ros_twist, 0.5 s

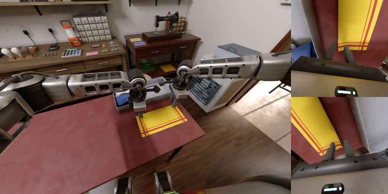R 444 -207 39, -1 4 -100, 100 1 -1, 28. L 401 -21 40, 1 -3 -100, -100 -1 -1, 30. Base. Camera 119 -10 455, 68 -9 -73, -13 -99 0

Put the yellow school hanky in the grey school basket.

right_twist: {linear: {x: -0.009, y: 0.001, z: -0.051}, angular: {x: 0.00, y: 0.01, z: 0.00}}
right_gripper: {position: 0.023}
left_twist: {linear: {x: -0.004, y: 0.003, z: -0.051}, angular: {x: 0.00, y: 0.00, z: 0.00}}
left_gripper: {position: 0.022}
cmd_vel: {linear: {x: 0.000, y: 0.000}, angular: {z: 0.000}}
